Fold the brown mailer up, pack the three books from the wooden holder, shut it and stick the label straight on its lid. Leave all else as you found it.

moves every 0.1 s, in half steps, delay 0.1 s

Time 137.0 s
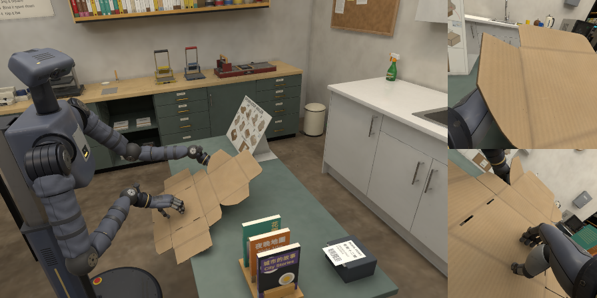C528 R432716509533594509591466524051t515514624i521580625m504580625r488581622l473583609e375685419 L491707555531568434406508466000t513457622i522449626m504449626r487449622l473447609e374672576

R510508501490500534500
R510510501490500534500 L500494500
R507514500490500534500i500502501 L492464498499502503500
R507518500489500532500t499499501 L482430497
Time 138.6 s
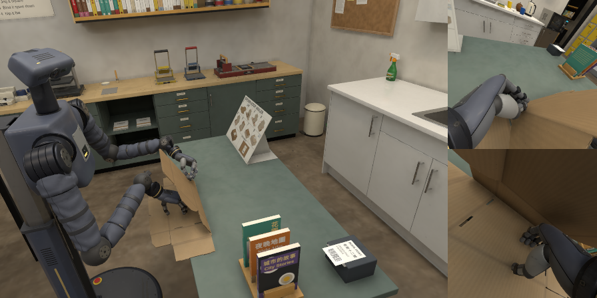C528 R433714509502600501597498525052t515513624i521580625m504581625r488581622l473583609e383685428 L446694544507558419401491486000t513457622i522449626m504449626r487448622l473447609e342678588

L506498506t501497499i499504498
Rt501500501i501506501 L557468524m500503499
L586452539502496499500t502497500m500502499r501503499
L592456545505492497500i499504499
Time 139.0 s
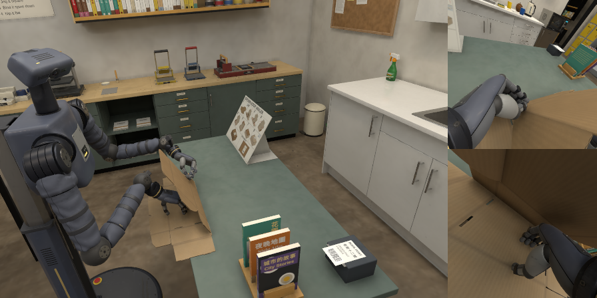C528 R433714509502600501597498525052t515513624i521580625m504581625r488581622l473583609e383685428 L449691547507559419401492486000t513456622i522449625m504449626r487450621l473447610e342677589

Rm500501501 L589464551509490492500t503496499i499505498
Ri501507500 L582472563511488491500t503495499i499506498m501503499
L561480578510488494500t503494498i499506497m501503498
Ri501507500 L535486593505492497500t503493498i499507497m500504498
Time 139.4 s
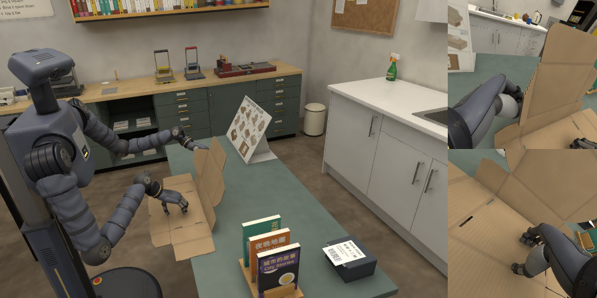C528 R433714509501600501597498525052t515513624i521580625m504581625r488581622l473583609e383685428 L467684559516563424402498478000t513455622i521449626m504449626r488450621l473447610e357673591

Rm499501501 L505490602t503492497i499508497
L485492600t503491497r500501499
L486496562t503490496i499509496m501505497l500501499
L496500521t503489496i498510496
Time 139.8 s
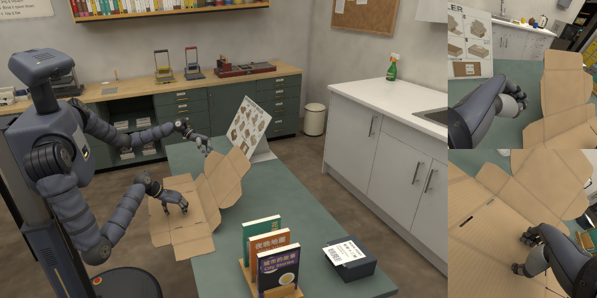C528 R433714510501600501597499525053t514513625i521581625m504581625r488581622l473583609e383685428 L467681580518564425403499476000t513454622i522449626m503449626r488451621l473447609e358667597

Rt502500500 Lt503488495
Lt503491497i499508497m500504498
Lt502501500i500504499m500502499r500499501l500499501
Rt502500500i500504500 Lt502503500i501502499m500501499r500498501
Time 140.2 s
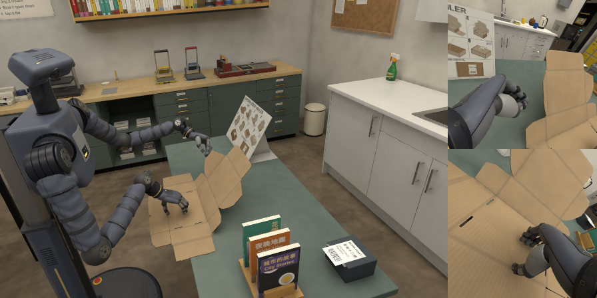C528 R433714510501600501597499526053t514513624i521581625m504580625r488581622l473583609e383685428 L467681580518564425403499476000t513454622i521449626m504449625r488451620l473448609e357667599

L505504501
hold
Rm500501502 Lm500501500
Rt503501500
Ri500503501m501501502 Lt501499500
hold
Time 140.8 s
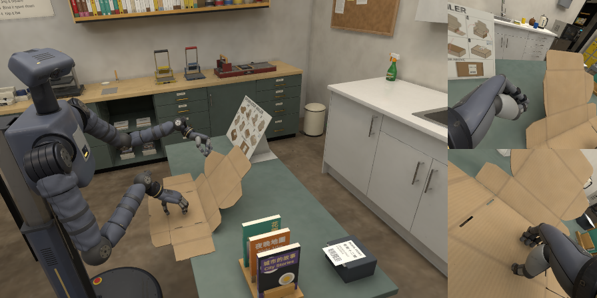C528 R433714510501600501597499526054t514513624i521583625m504580625r488581622l473583609e383685428 L467681580518564425403499476000t513459623i522452625m504450625r488449621l473447610e357667598

R490510495499498503500t503497501i500505501m501506502r500503500l500503500 L486506492502506496500
R475486489504492495500i499506500m500507502 L456510477508518490500i500498500
R463474485510486485500t502493500i499503499m500507501r500503500l500504500e482494448 L431512467513528487500
R460472484514482477500t499495500i500498499m500502499 L419508462515532486500
